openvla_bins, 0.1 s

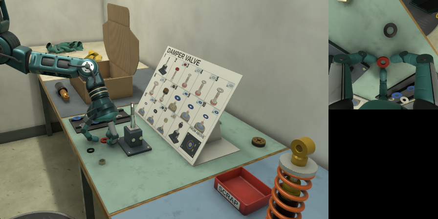R -203 107 942, -3 91 42, -67 -33 66, 37, tips 0 -27 136, 23 13 137, -23 13 137. Base. Camera 501, 3 -91 -42

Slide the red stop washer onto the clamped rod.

128 128 128 128 128 128 64 128 128 128 128 128 128 128 128 128 128 128 128
